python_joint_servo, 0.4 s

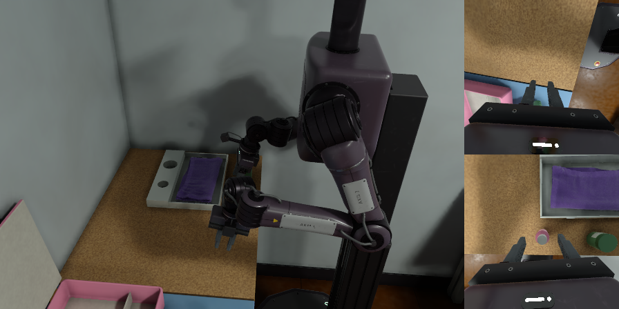R joints -20 26 -39 130 35 -83 2, 325 -118 148, 29 5 -95, 17 -99 0, 66. L joints -28 0 5 129 -62 -88 -28, 313 184 140, 21 1 -98, -97 -8 -21, 24. Torso joints 877. Base. Camera 155 988 993, 14 -82 -55, -99 -17 1
right.servo_j([-0.349, 0.456, -0.677, 2.270, 0.603, -1.446, 0.028])
right.gripper.move(0.066)
left.servo_j([-0.496, -0.008, 0.082, 2.259, -1.075, -1.531, -0.487])
left.gripper.move(0.024)
torso.move(0.877)
base.move(0.000, 0.000, 0.000)

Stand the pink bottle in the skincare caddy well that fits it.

right.servo_j([-0.428, 0.356, -0.603, 2.180, 0.561, -1.332, -0.041])
left.servo_j([-0.496, -0.009, 0.084, 2.259, -1.075, -1.530, -0.488])
